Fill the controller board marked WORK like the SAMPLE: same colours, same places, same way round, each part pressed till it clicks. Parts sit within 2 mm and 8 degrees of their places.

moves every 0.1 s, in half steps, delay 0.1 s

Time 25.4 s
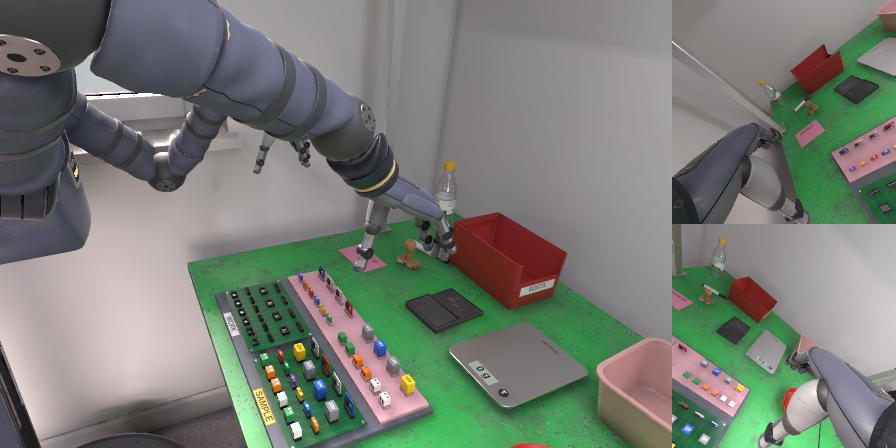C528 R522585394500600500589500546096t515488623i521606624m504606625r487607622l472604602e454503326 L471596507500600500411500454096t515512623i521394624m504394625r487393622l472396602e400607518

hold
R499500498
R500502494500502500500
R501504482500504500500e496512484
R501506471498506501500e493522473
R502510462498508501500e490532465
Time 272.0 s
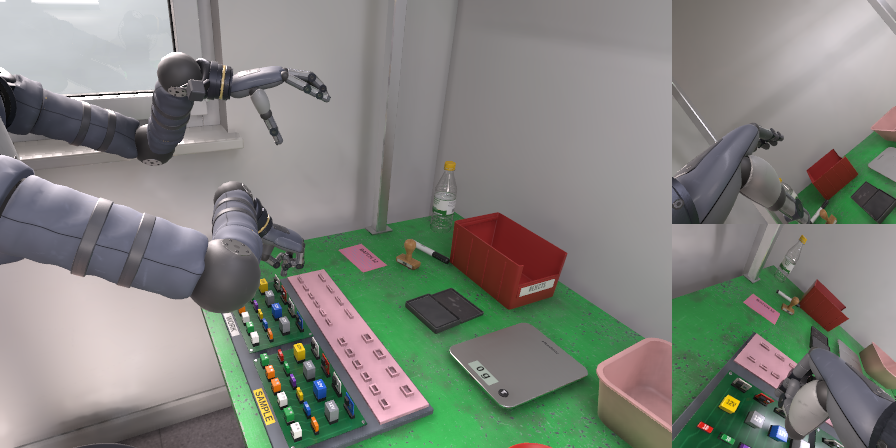C528 R475647471500600499591500542000t521544580i518546624m506544574r490540566l478539559e465587381 L484559471566574513427567485096t515512623i521394624m504394625r487393622l472396602e397589514

R498526501
R500514500
hold
R500502500
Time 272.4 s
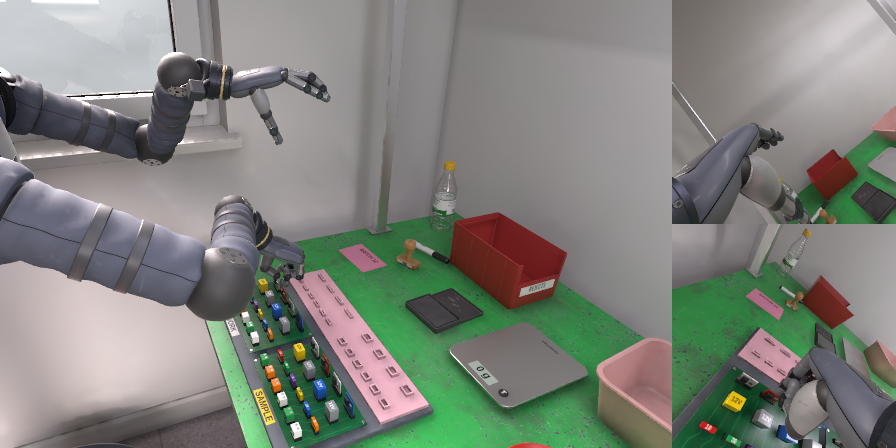C528 R475652471500600500591500542000t521544580i518548625m506544574r490540566l478539559e463590381 L484559471566574513427567485096t515512623i521394624m504394625r487393622l472396602e397589514

Re503494501
hold
hold
hold
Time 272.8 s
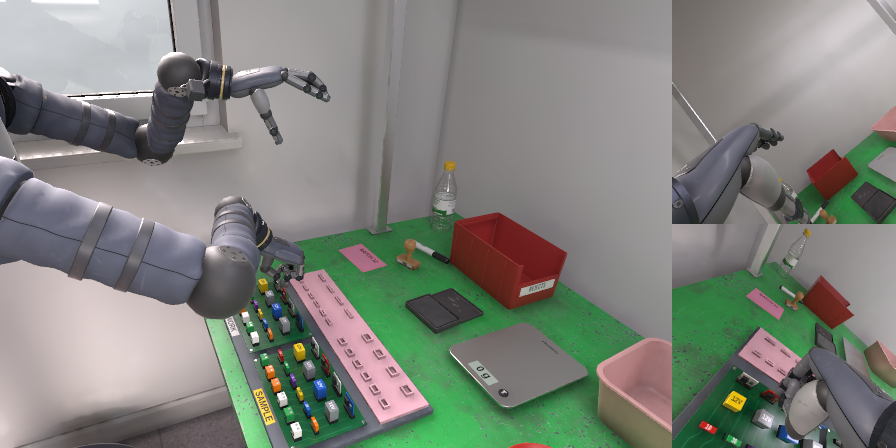C528 R475652471500600500591500542000t521544580i518548625m506544574r490540566l478539559e463590381 L484559471566574513427567485096t515512623i521394624m504394625r487393622l472396602e397588514

R500500500
R499504498
R499508498
R499508498
R499508498
R499510498i499501500
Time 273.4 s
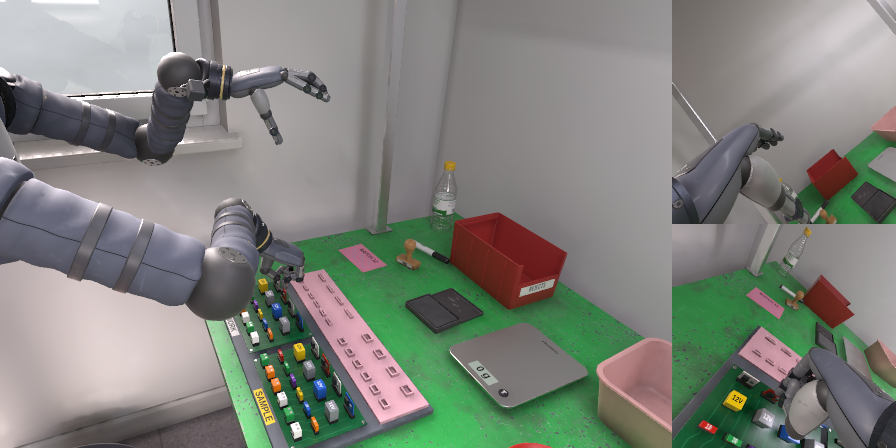C528 R475653471500600500591500542000t521544580i518547624m506544574r490540566l478539559e463590381 L484559471566574513427567485096t515512623i521394624m504394625r487393622l472396602e397588514

R498512496
R498512496
R498512496i499502501
R498516496
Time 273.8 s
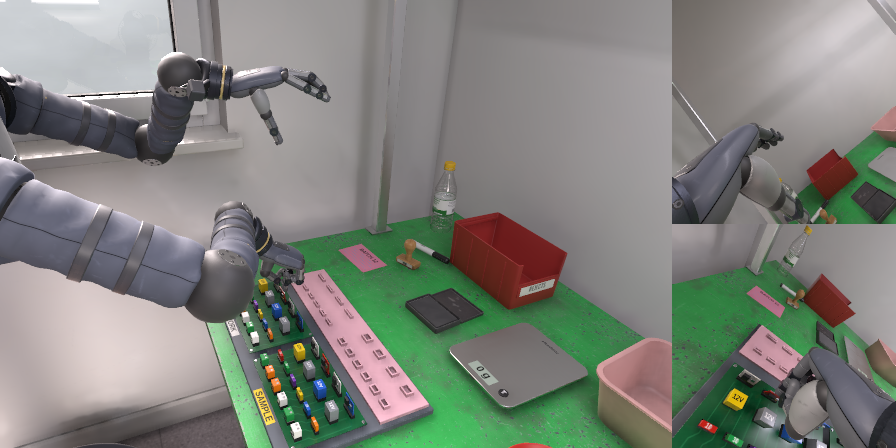C528 R475655471500600500591500542000t521544580i517547624m506544574r490540566l478539559e462591381 L484559471566574513427567485096t515512623i521394624m504394625r487393622l472396602e397588514

hold
hold
R497502499i500499500
hold
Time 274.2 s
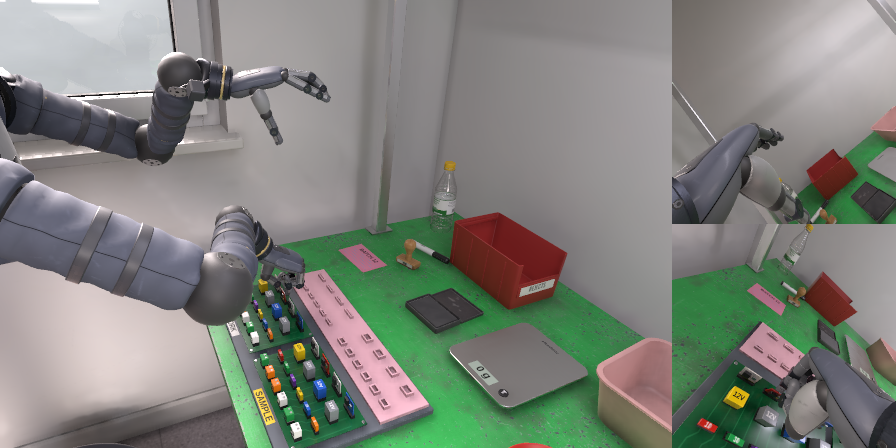C528 R475657470500600500591500542000t521544580i517551625m506544574r490540566l478539559e462592381 L484559471566574513427567485096t515512623i521394624m504394625r487393622l472396602e397589514

Ri500498499
Ri500496499
R500498500i501495499
R499490503
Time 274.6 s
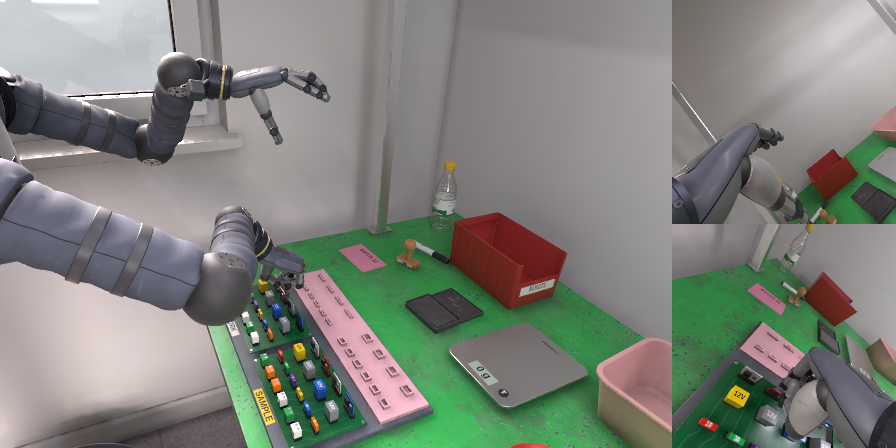C528 R475657470500600500591500542000t521544580i517551625m506544574r490540566l478539559e462592381 L484559471566574513427567485096t515512623i521394624m504394625r487393622l472396602e397588514

R497480503i501495498
R495476504
R497476503
R500470500i500499500
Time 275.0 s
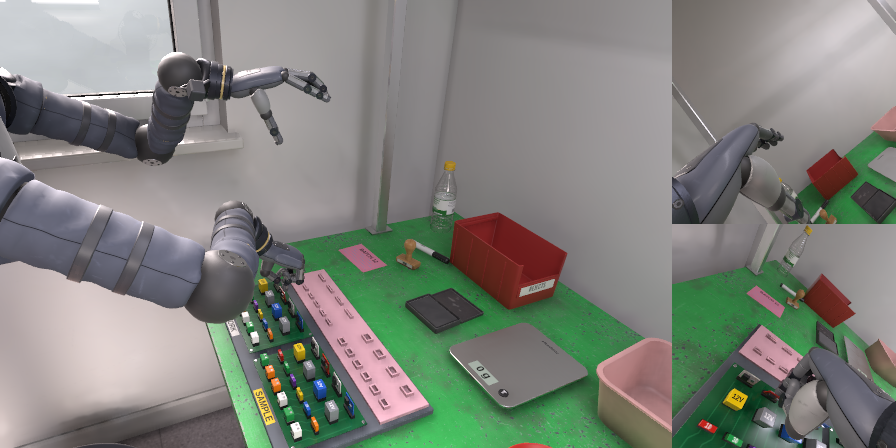C528 R475654471500600500591500542000t521544580i518547624m506544574r490540566l478539559e462591381 L484559471566574513427567485096t515512623i521394624m504394625r487393622l472396602e397588514

R500458496e513478495
R499436487e520466485
R501418476i500502501e522462476
R500412457e524462458
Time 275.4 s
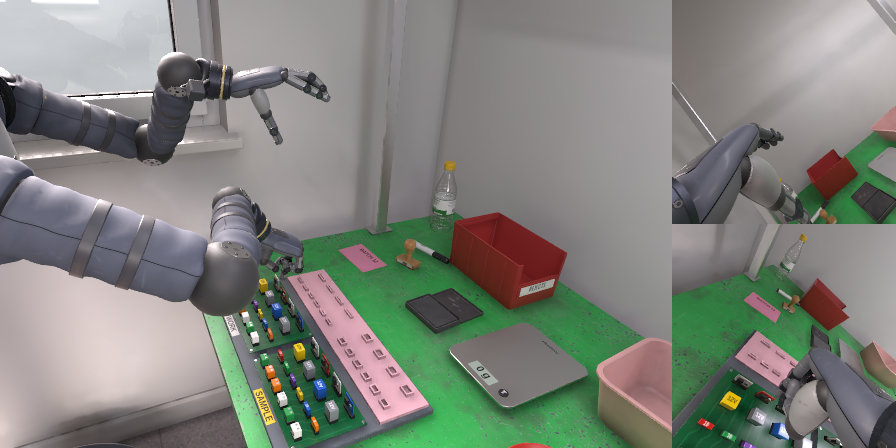C528 R474645470500600500591500542000t521544580i518545624m506544574r490540566l478539559e465587380 L484559471566574513427567485096t515512623i521394624m504394625r487393622l472396602e397588514

R498418442i500502501e521462446
R498434432e515468437
R499450429e511472433
R499466435
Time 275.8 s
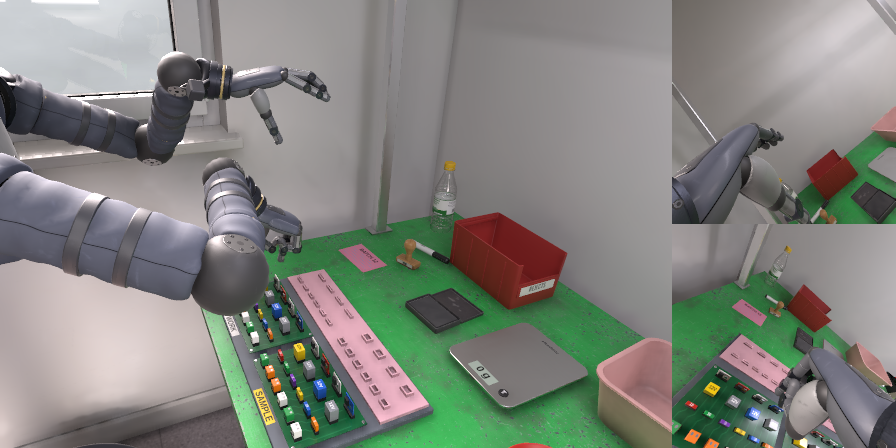C528 R474628459500600500591499542000t521544580i518547624m506544574r490540566l478539559e469579369 L484558471566574513427567485096t515512623i521394624m504394625r487393622l472396602e397588514

R500476448
R498488464
R498494479
R499498492
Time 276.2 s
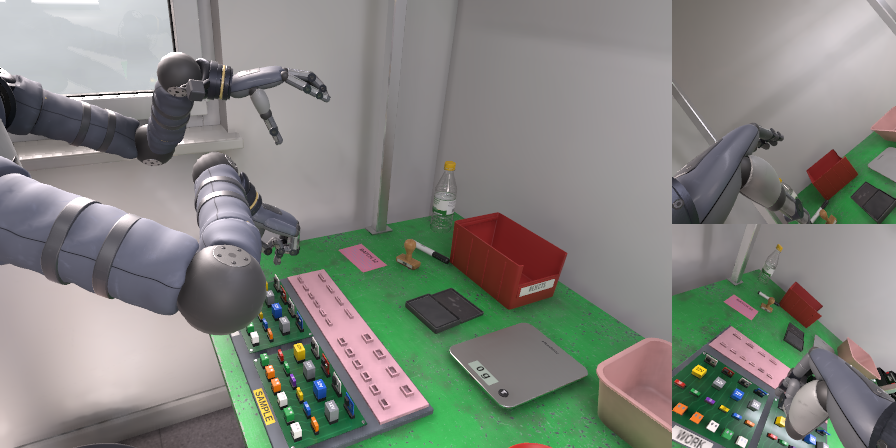C528 R474622447500600500591500542000t521544580i518547624m506544574r490540566l478539559e470576357 L484559471566574513427567485096t515512623i521394624m504394625r487393622l472396602e397589514

R501500497
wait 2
Rt500500502i499504501m500500501
Rt499498518i498518504m500501512r500499505l500500501
Rt497481538i499532504m499514534r499501524l501497515
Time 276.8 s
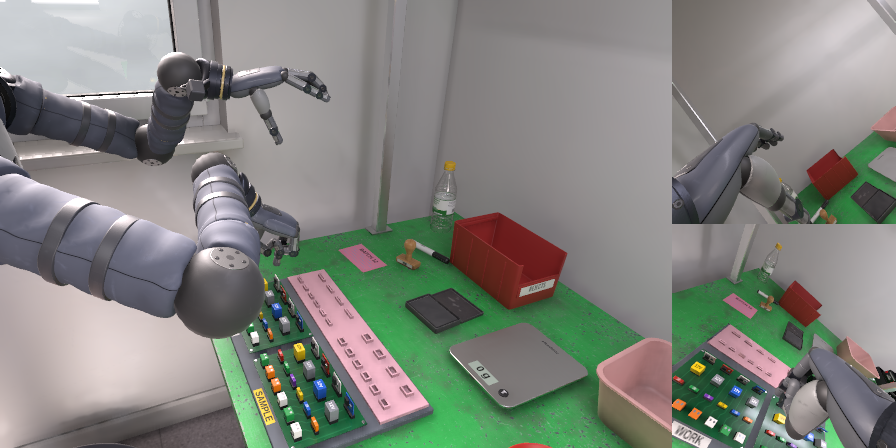C528 R474622446500600500591500542000t521544581i518548624m506544574r490540566l478539559e470575356 L484559471566574513427567485096t515512623i521394624m504394625r487393622l472396602e397589514

Rt495458540i501545501m498536546r497527550l499510539
Rt496448523i504540497m498557536r497555549l495544546
Rt498463506i503530495m499542516r498563527l494566525
Rt499481498i503517496m500526501r500536505l496549504
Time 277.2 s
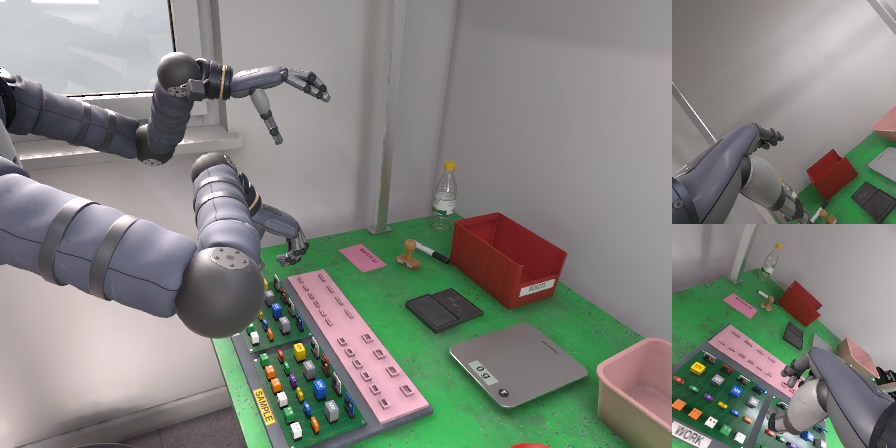C528 R474622446500600500591500542062t516506625i518589628m504578623r488564617l476550601e470575356 L484559471566574513427567485096t515512623i521394624m504394625r487393622l472396602e397589514

Rm500511499r500518498l499525493
Rl500509496
Rm500503500r500505499
hold
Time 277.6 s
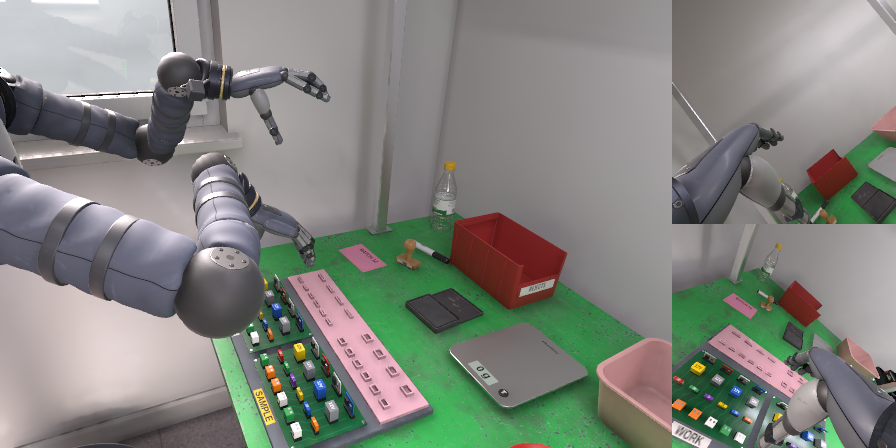C528 R474622446500600500591500542096t515488623i521606624m504605625r487605622l472603603e470575356 L484559471566574513427567485096t515512623i521394624m504394625r487393622l472396602e397589514

hold
hold
hold
hold
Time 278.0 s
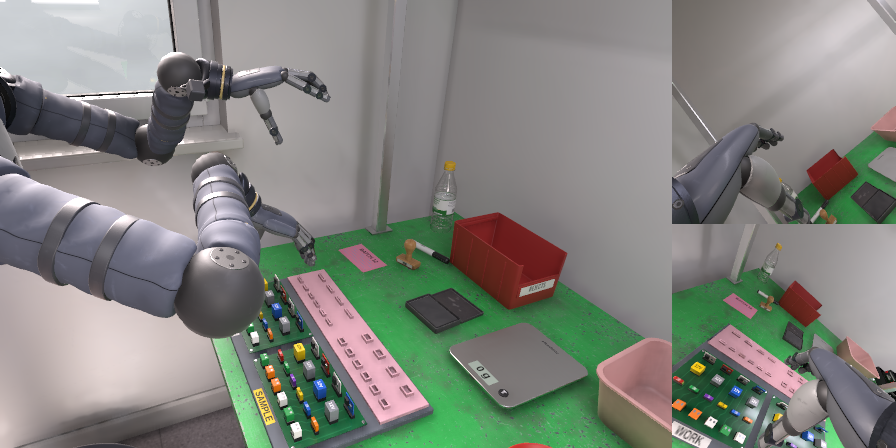C528 R474622446500600500591500542096t515488623i521606624m504606625r487607622l472604602e470575356 L484559471566574513427567485096t515512623i521394624m504394625r487393622l472396602e397589514

hold
hold
hold
hold
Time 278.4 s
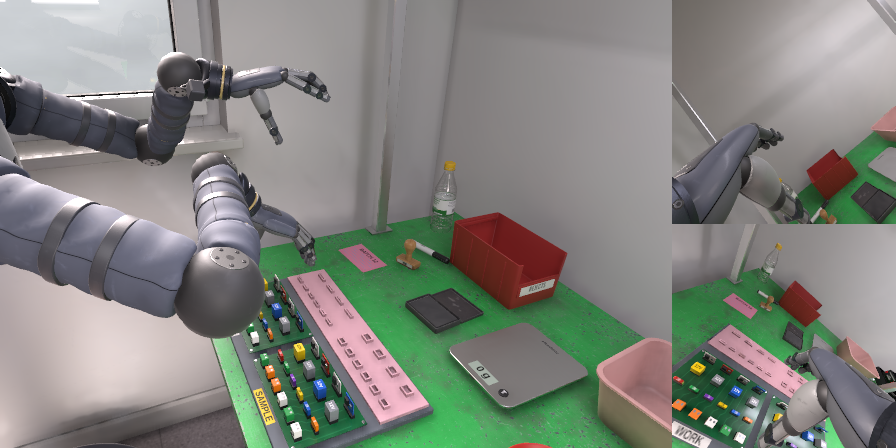C528 R474622446500600500591500542096t515488623i521606624m504606625r487607622l472604602e470575356 L484559471566574513427567485096t515512623i521394624m504394625r487393622l472396602e397589514

done
